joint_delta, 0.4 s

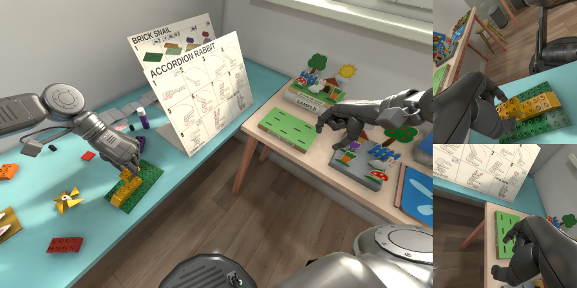R joints 45 139 -52 135 113 -26 6, 300 -440 933, 0 0 -100, 100 0 0, 28, tips 15 17 124, 15 76 125, 6 44 74, -10 40 66, -21 39 60. L joints 105 29 -110 84 137 -71 -92, 458 78 814, 0 0 -100, 68 73 0, 16, tips 15 -24 124, 15 -65 125, 7 -45 63, -10 -43 56, -22 -42 51. Torso joints 192. Base. Camera 142 -33 1268, 56 -28 -78, -38 -92 6

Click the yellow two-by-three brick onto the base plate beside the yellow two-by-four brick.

R502500501500502498499500t500500500i500501500m500500500r500500500l500500500 L461396508366502441414485t501483496i503517495m500500500r500500500l500500500
